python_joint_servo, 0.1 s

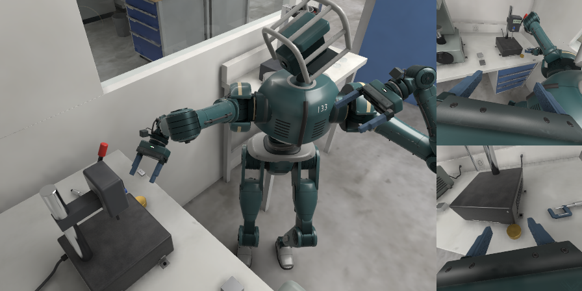R joints 116 27 106 136 131 102 -145, 231 -561 117, 78 -37 -51, -43 -90 0, 76. L joints 79 39 -10 134 -67 89 26, 260 92 408, 23 -85 -47, -97 -26 -1, 110. Torso joints 393. Camera 965 -285 933, -74 0 -67, 0 100 0
right.servo_j([2.021, 0.474, 1.849, 2.379, 2.289, 1.778, -2.530])
right.gripper.move(0.076)
left.servo_j([1.373, 0.686, -0.172, 2.343, -1.168, 1.553, 0.448])
left.gripper.move(0.110)
torso.move(0.393)

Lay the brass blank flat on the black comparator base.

right.servo_j([2.028, 0.460, 1.825, 2.384, 2.276, 1.780, -2.514])
left.servo_j([1.399, 0.681, -0.181, 2.324, -1.163, 1.558, 0.452])
torso.move(0.366)
